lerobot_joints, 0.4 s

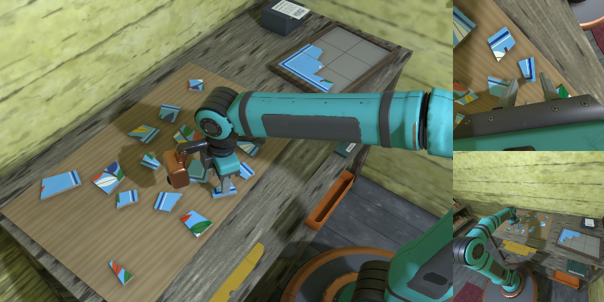R joints -21 -12 122 0 70 -47, 483 158 58, 0 0 -100, -92 38 0, 45. Camera 51 563 856, 47 -46 -76, -70 -72 0
{"j1.pos": -20.6, "j2.pos": -12.2, "j3.pos": 122.5, "j4.pos": -0.1, "j5.pos": 69.5, "j6.pos": -47.0, "grip.pos": 41}

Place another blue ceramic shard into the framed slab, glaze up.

{"j1.pos": -20.8, "j2.pos": -11.9, "j3.pos": 122.8, "j4.pos": -0.1, "j5.pos": 69.0, "j6.pos": -46.3, "grip.pos": 41}
